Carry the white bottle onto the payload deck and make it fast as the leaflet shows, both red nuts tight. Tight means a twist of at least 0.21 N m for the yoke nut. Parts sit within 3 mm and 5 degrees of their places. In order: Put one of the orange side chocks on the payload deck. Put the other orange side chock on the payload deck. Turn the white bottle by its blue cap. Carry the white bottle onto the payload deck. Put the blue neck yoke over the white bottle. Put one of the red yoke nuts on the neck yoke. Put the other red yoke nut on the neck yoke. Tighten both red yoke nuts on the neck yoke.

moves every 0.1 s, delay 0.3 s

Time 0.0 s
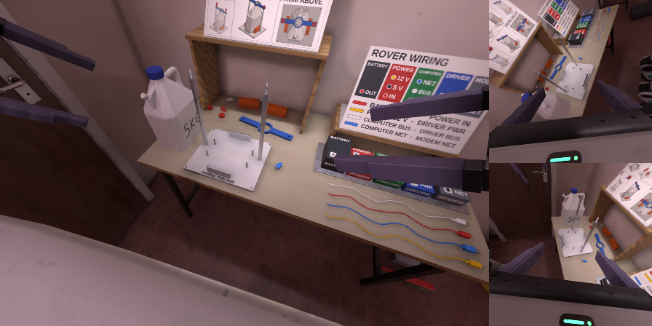C552 R547550304441559555566496575128e629560229 L424551336567565535516534407128e373562262 E516552

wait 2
L500499502501500500500
L501498505504500501500
L502497508506501501500
L503496511509501501500e499499498
L503494514511501502500e499500497
L503492517514501503500e499499497
L504490519516501504500e499500497
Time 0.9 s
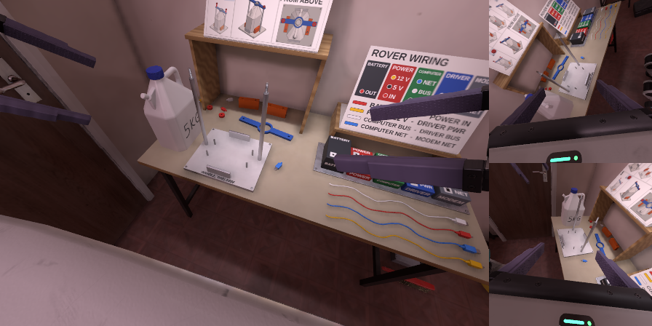C552 R547550304441559555566496575128e629560229 L424550338567564538515539409128e373562262 E516552

L504489521518501504500e499500497
L504486523521502506500e499500497
L504483524524502507500e500500497
L504480524526502508500e500501496
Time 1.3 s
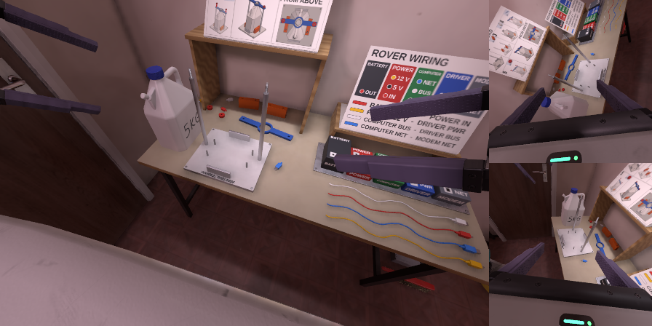C552 R547550304441559555566496575128e629560229 L426547345565558549511557418128e373562261 E516552

L504477523528502510500e499500495
L504473522530501512500e499500495
L505469520532501514500e499500496
L505465517534500515500e499500495
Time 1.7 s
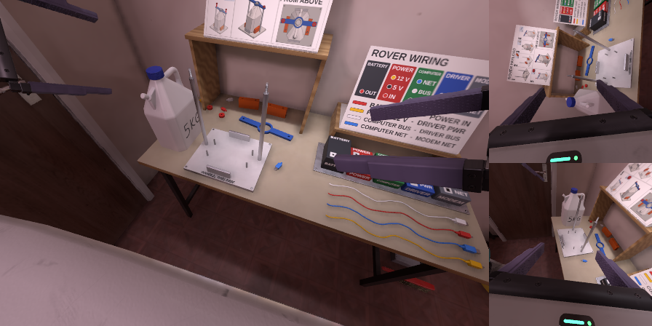C552 R547550304441559555566496575128e629560229 L428539355562545565501582443128e372562259 E516552

L505463513535499517500e499500495
L503461509537498519500e499501494
L498461507539494521500e499501491
L488465506538489524500e500504490
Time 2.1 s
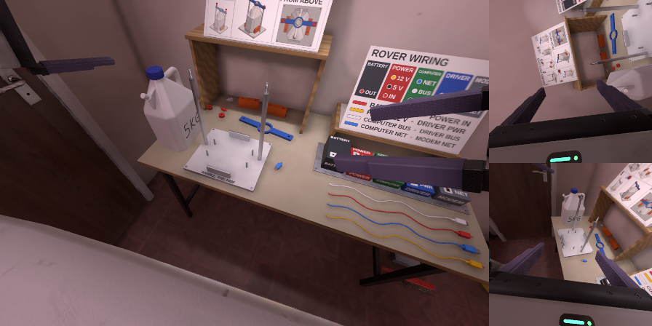C552 R547550304441559555566496575128e629560229 L430526364556521580481597487128e372561257 E516552

L480473503534485524500e501507489
L476483502528484523500e501508488
L476488499524484523500e502508488
L478489495522484523500e502507487
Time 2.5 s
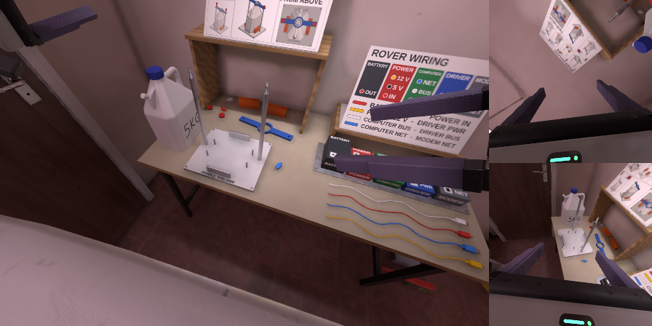C552 R547550304441559555566496575128e629560229 L429510368546490588449578536128e371561254 E516552

L483488490522484525500e502508487
L488487487523485528500e503508488
L492485484524485531500e503508489
L495483480526484534500e503507489
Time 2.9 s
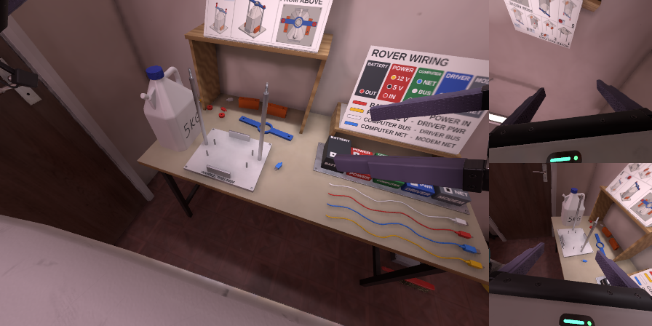C552 R547550304441559555566496575128e629560229 L419503367533469589418537543128e372564248 E516552

L499483477527483537500e502506490
L503486476527482540500e502506491
L507491477527482542500e503506493
L511497478526482542500
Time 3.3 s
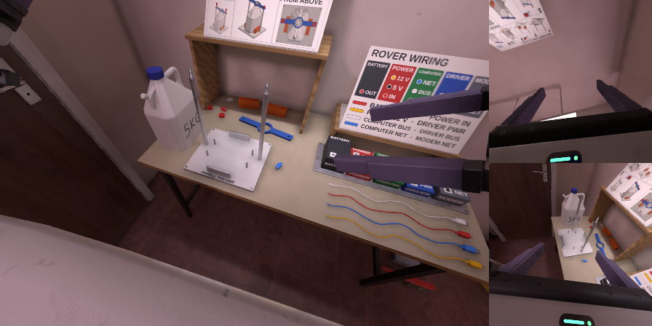C552 R547550304441559555566496575128e629560229 L415497360532452582405481525128e373567243 E516552

L514505480525484543500
L518513481523486544500
L519521484521488544500e501502494
L518529486519490544500e502503496
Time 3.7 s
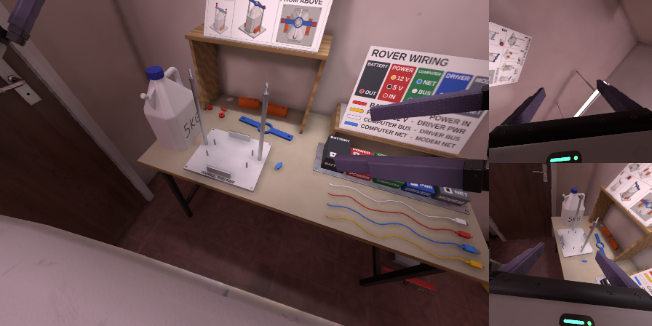C552 R547550304441559555566496575128e629560229 L418493350544444570435426482128e374569240 E516552

L513536490516492544500e501501496
L507542493512494543500e500499496
L499547496509494541500e500499497
L492549499507495539500e499498496
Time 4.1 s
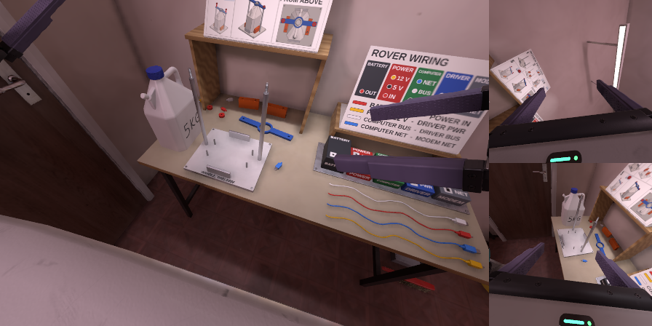C552 R547550304441559555566496575128e629560229 L426501343565460564499415448128e374570237 E516552

L485547500504495536500e499498497
L479545500502495533500e500498498
L474542499500496531500e499497497
L472538498498496528500e499497498
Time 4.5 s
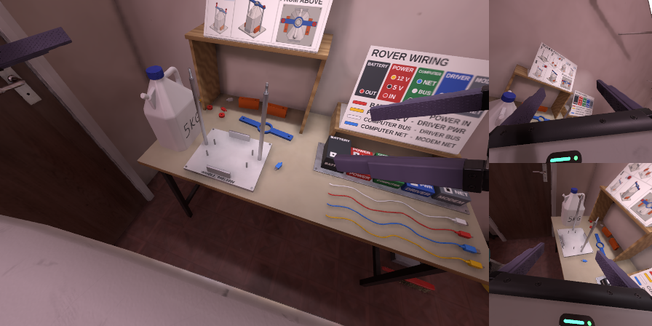C552 R547550304441559555566496575128e629560229 L426521341574494567552441438128e374570234 E516552

L471534497497496524500e500500498
L472530496497497521500e500499498
L473525495496497518500e499498498
L476520495496497515500e499498498
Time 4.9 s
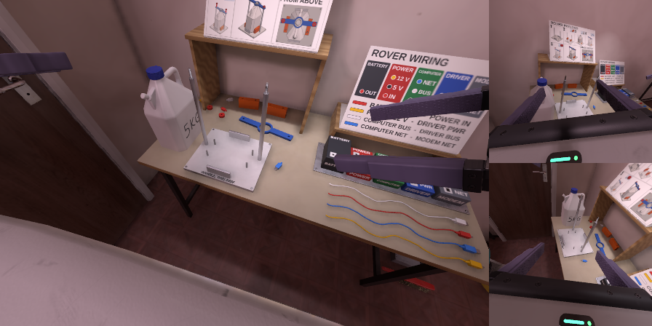C552 R547550304441559555566496575128e629560229 L415540340564527572577473442128e374569233 E516552

L480515496497498512500e499498499
L485512497497498509500e499498499
L489508497498499506500e500499500
L494504498499499504500
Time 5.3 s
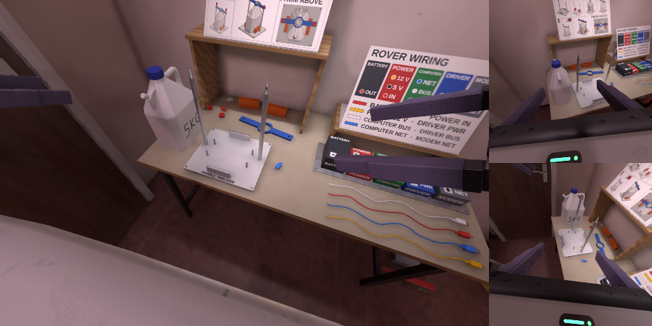C552 R547550304441559555566496575128e629560229 L403551338550546573584493447128e375569232 E516552

hold
hold
hold
B502500497
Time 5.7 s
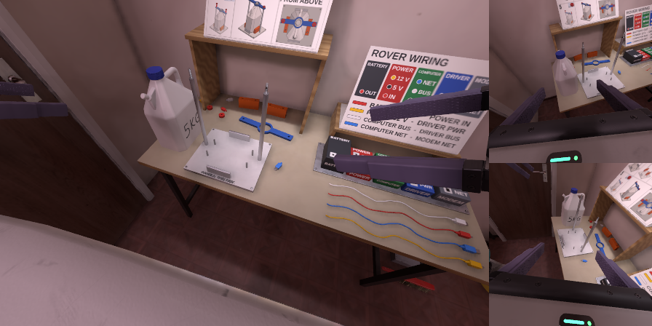C552 R547550304441559555566496575128e629560229 L398555337544553573586500448128e375569232 E516552

B508500486
B516500472
L502501502 B525499458
R501501501 L502501502 B532498446
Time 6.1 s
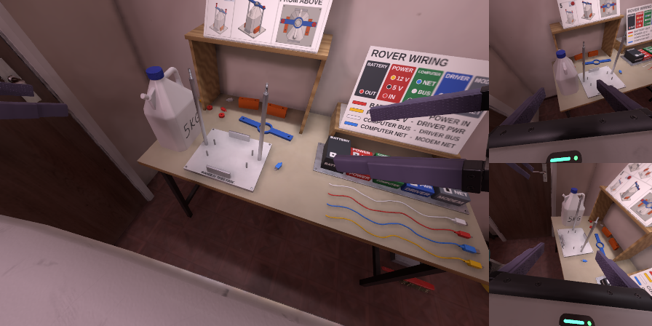C552 R547550304441559555566495575128e629560229 L398555337543553573586500449128e375569232 E516552

L502500502500501500500 B538498437
R502500500 B541498431
B542497428
B542497428
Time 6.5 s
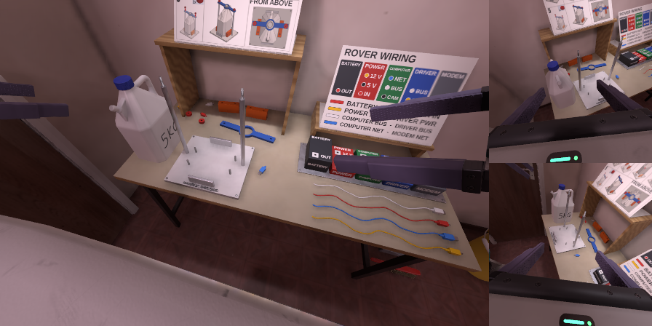C552 R547550304441559555566495575128e629560229 L398555337543553573586500449128e375569232 E516552

B540497432
B535498439
B529498449
R499500499 B523499461
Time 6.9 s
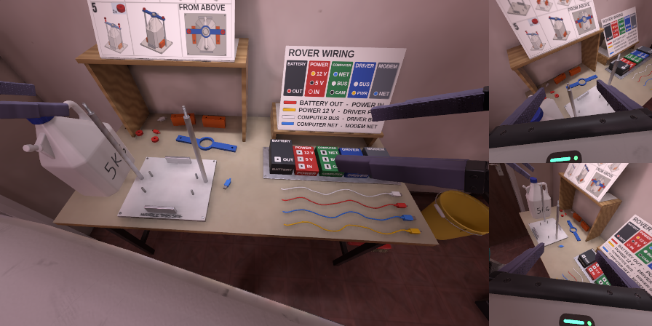C552 R547550303441559555566495575128e629560228 L399555337544553572585500448128e374569232 E516552

L499500498 B515500474
B506500488
R498499499 L497499497
hold
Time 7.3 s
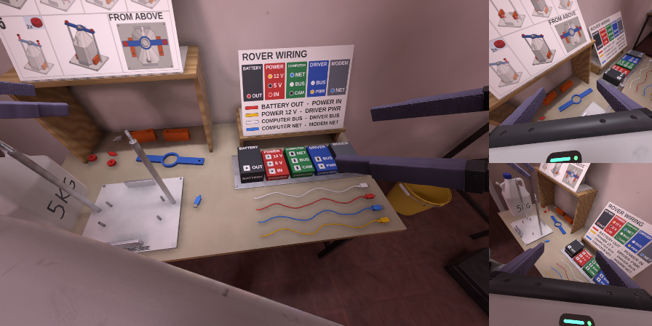C552 R547550304441558555566496575128e629560228 L399555337544553572585500448128e374569232 E516552

L500500500
hold
hold
hold
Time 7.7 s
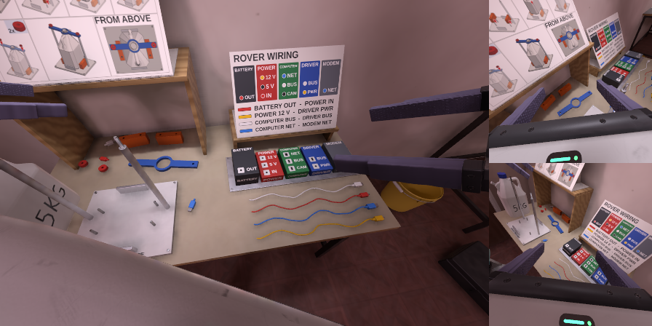C552 R547550304441558555566496575128e629560229 L398555337544553573585500448128e375569232 E516552

L502505503
L505512506500499500500
L508522511501497499500
L510531516501495499500
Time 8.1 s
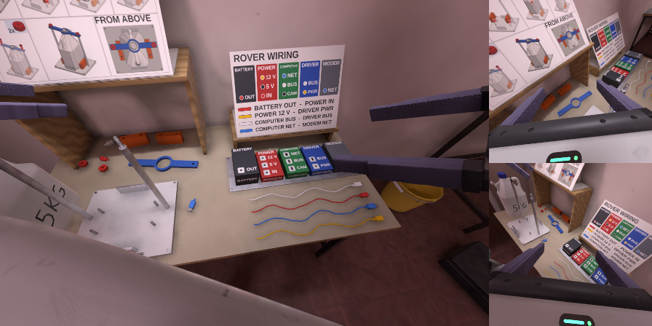C552 R547550304441559555566496575128e629560229 L398555337544553573585500448128e375569232 E516552

L511540520500493500500
L511546522500492500500
L510550523499491501500
L506551523498489501500
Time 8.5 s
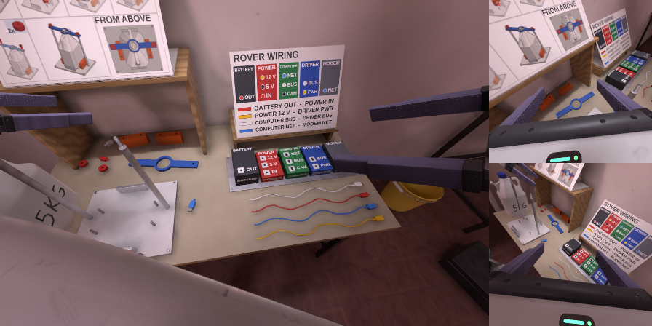C552 R547550304441559555566496575128e629560229 L402566343540552575588500453128e377572230 E516552

L502551523496487501500
L499551523495486502500
L494551524494486502500
L490551525492485502500
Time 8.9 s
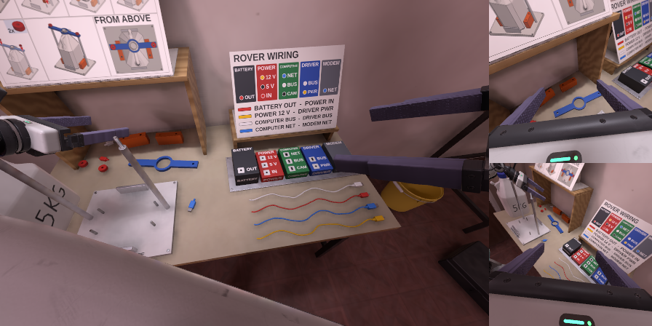C552 R547550304441559555566496575128e629560229 L406588353528554579594500466128e379576229 E516552

L486550526491484501500
L483548526490484501500
L480547526488484501500
L477544528488484500500
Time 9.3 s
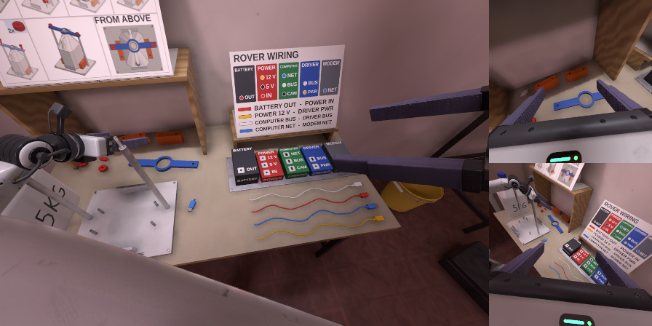C552 R547550304441559555566496575128e629560229 L403610364510563577599500487128e381581237 E516552

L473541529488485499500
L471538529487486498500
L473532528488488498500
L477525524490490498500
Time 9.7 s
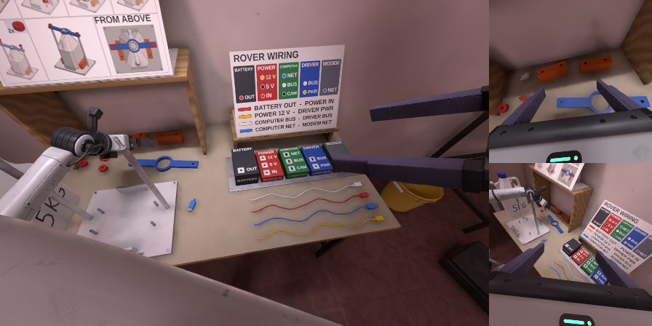C552 R547550304441559555566495575128e629560229 L394630376494575566599500510128e386586255 E516552

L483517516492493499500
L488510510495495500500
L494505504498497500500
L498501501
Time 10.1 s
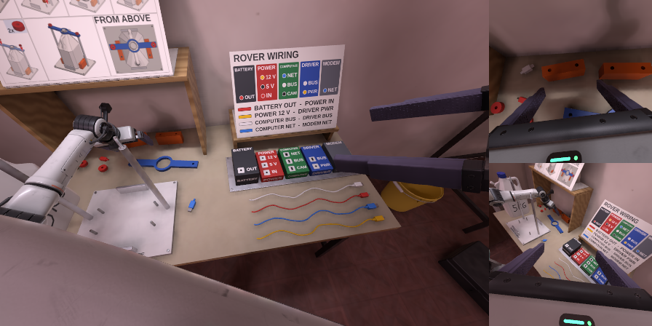C552 R547550304441559555566495575128e629560229 L384643387487585551597499526128e395585276 E516552

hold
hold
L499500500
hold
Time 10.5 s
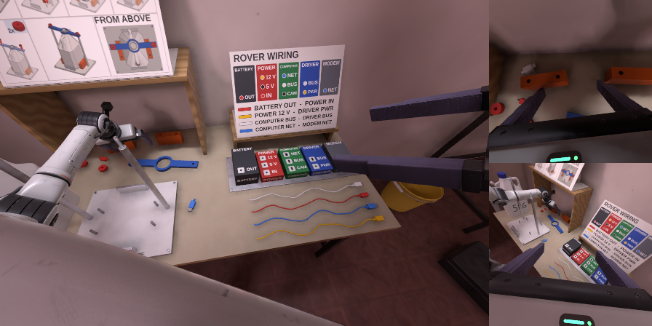C552 R547550304441559555566496575128e629560229 L382645389485587548596500529128e398583282 E516552

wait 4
L504497496501502500500
L509493492502504500500
L515487485505506501500
L522482479507509502500
L528474473508513501500
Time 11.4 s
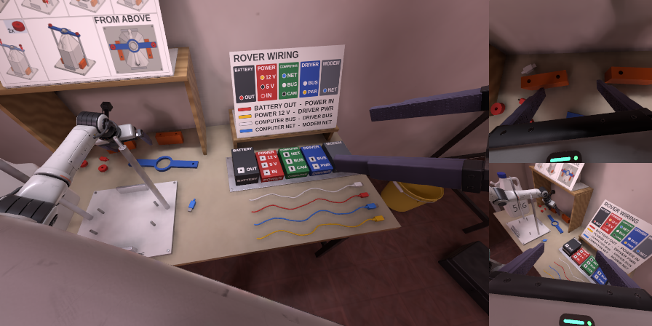C552 R547550304441559555566496575128e629560229 L382645388486586549596500528128e397584280 E516552

L532468471508515501500e479497458
L531463471507516500500e481493462
L529461473506516500500
L525457476506515500500
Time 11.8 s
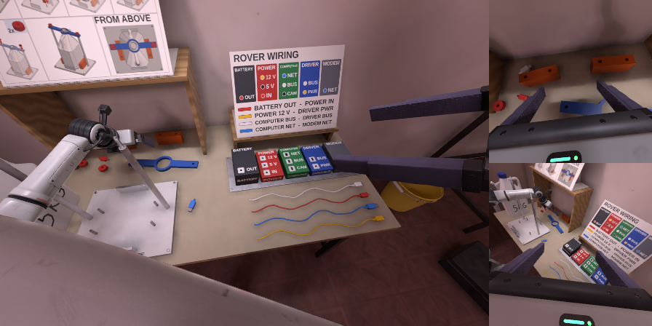C552 R547550304441559555566496575128e629560229 L392636379491581558599500515128e389584266 E516552

L522454477504513499500
L519452478503512499500
L516450479502512499500
L513449479502512499500
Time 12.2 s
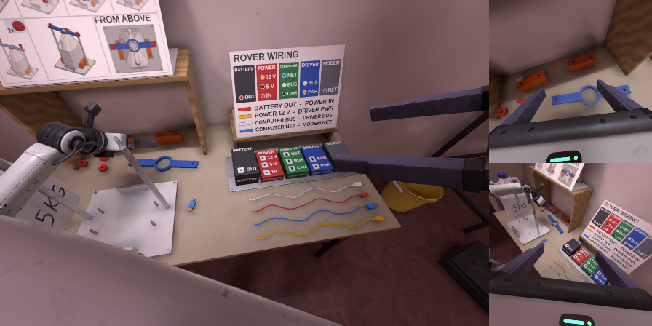C552 R547550304441559555566496575128e629560229 L404619367505574567600501492128e381580251 E516552

L511449479502512499500
L510449479502512499500
L508448479503512499500
L506448479503512499500
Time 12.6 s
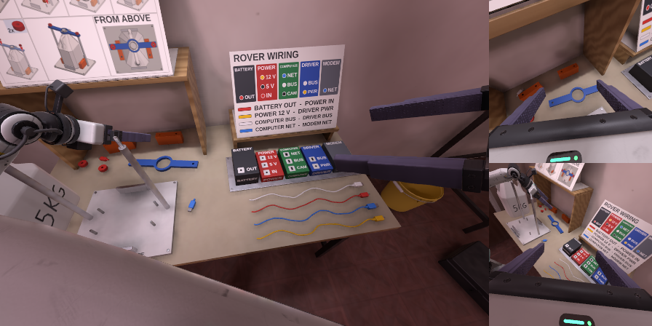C552 R547550304441558555566496575128e629560229 L411598358518571568597500475128e377575245 E516552

L505447479503512498500
L504447479504512497500
L503448479504512497500
L503453480503511497500
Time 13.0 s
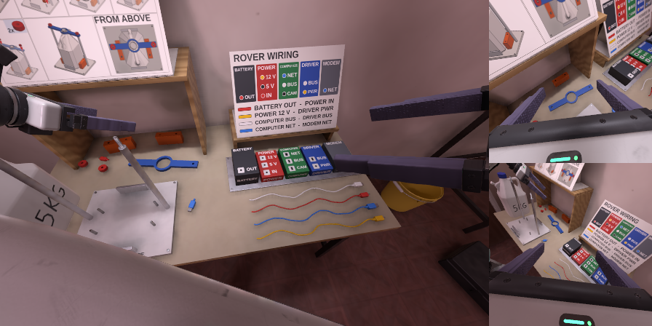C552 R547550304441558555566496575128e629560229 L415575348530568567591501458128e376572244 E516552

L502460483503510498500
L501471488503507498500
L500481493502504498500
L500491497500502499500
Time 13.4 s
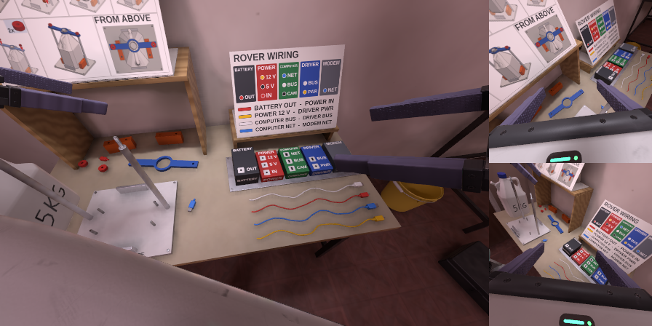C552 R547550304441559555566496575128e629560229 L417554339544563564582500443128e374569250 E516552

L500497499500501500500
hold
hold
B495500500
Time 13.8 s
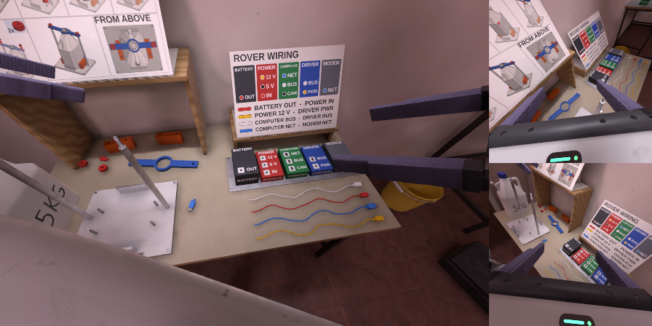C552 R547550304441559555566496575128e629560229 L417545335550561562578500437128e373566253 E516552

B483500500
B468500501
B457500501
B455500500
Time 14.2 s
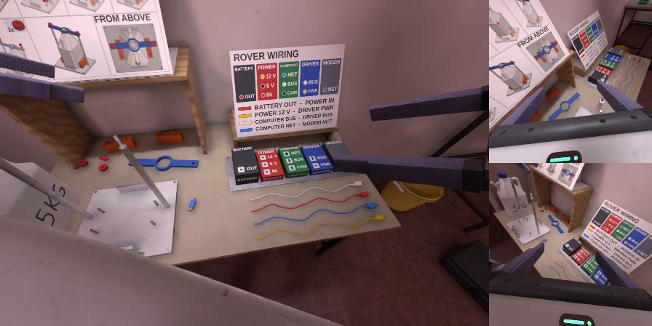C552 R547550304441559555566496575128e629560229 L417545335550561562578500437128e373566253 E516552

B462500500
B477500500
B493500496
B502500484
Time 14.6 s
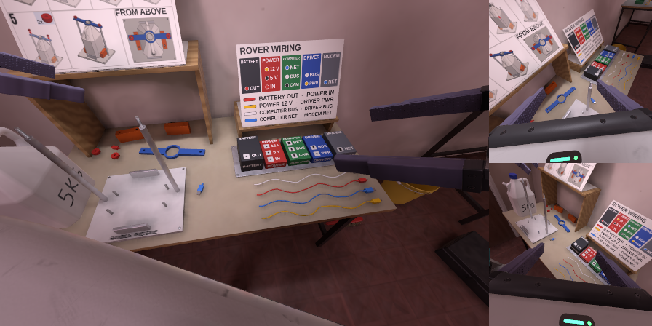C552 R547550304441558555566495575128e630560231 L417545335550560562578500437128e374566255 E516552

B503500467
R501500499 L502500500 B501500451
B500500442
B499500440
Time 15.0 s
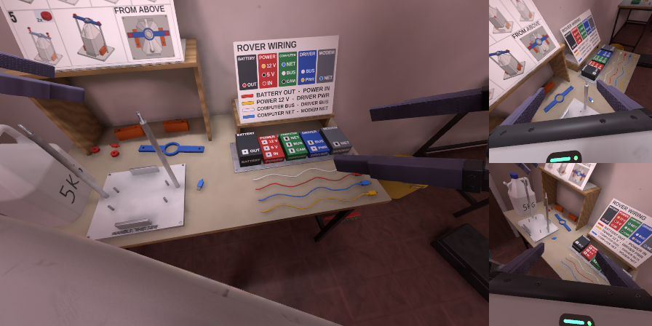C552 R547550304441559555566496575128e629560230 L417545335550561562578500437128e373566250 E516552

L500500501 B499500447
B500500460
B500500478
L499500500
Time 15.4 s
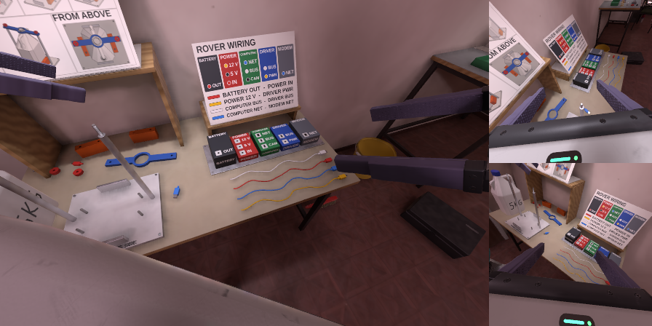C552 R547550304441559555566496575128e629560231 L417545335550561562578500437128e372566250 E516552

R499500501 L498500499
hold
R500500500
hold
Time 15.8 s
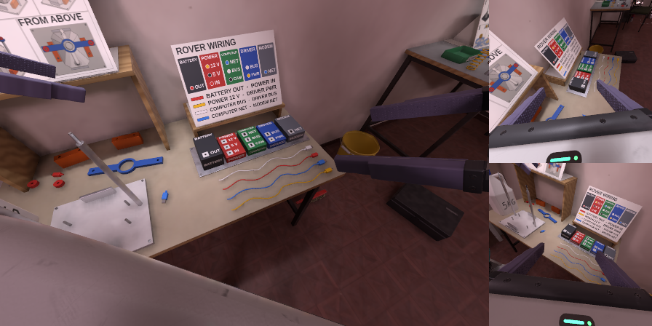C552 R547550304441558555566496575128e629560228 L417545335550561562578500437128e373566253 E516552

hold
hold
L499502503499498500496
L498504506498496501500
L496508510497493502500
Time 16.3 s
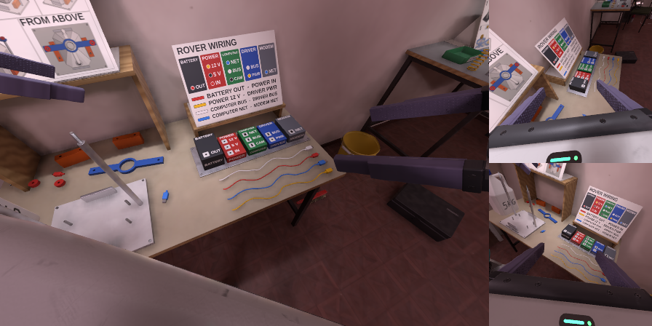C552 R547550304441559555566496575128e629560229 L417545335550561562578500437128e373566253 E516552

L493512514496491503500
L491517517495488504500
L489520519494485504500
L487521518493485503500
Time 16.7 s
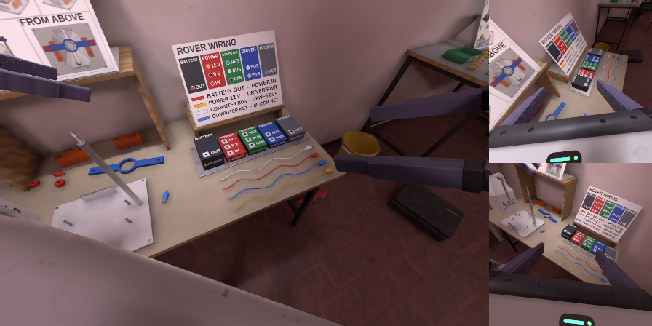C552 R547550304441559555566496575128e629560229 L415547338544564563583500444125e372565253 E516552

L485523517493485503500
L484525516493485503500
L483526514493485502500
L482529512494484502500
